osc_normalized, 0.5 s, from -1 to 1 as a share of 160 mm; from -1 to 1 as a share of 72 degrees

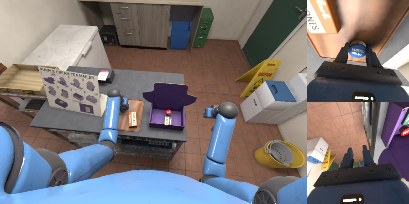R 487 -285 150, 38 -1 -93, 1 100 0, 30. L 566 275 26, 20 0 -98, 1 100 0, 50. Base. Camera 100 7 837, 55 6 -84, 10 -99 0

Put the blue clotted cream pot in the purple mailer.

[0.000, 0.000, 0.000, 0.000, 0.000, 0.000, 0.36, -0.003, -0.006, 0.304, 0.000, 0.002, 0.000, 0.14, 0.000, 0.000, 0.000]
